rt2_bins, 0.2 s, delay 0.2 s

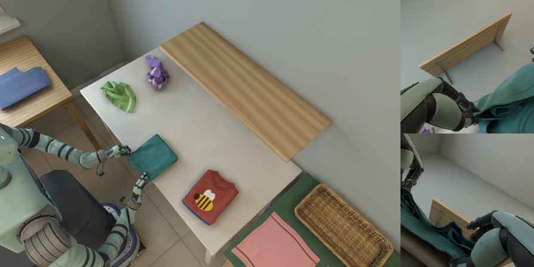R 433 -90 2, 94 31 -10, 10 0 99, 42, tips 13 16 105, 18 87 105, 3 56 106. L 446 68 26, 71 -33 -62, -65 3 -76, 0, tips 11 -34 105, 19 -41 105, 3 -37 104. Base. Camera 300 -642 1276, 34 39 -86, 76 -65 0

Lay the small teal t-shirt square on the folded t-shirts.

0 128 127 130 128 128 128 147 128 129 128 128 128 128 128 125 128 128 128 128 128 128 128 255 128 128 128 128 128 128 128 128 128 128 128 128
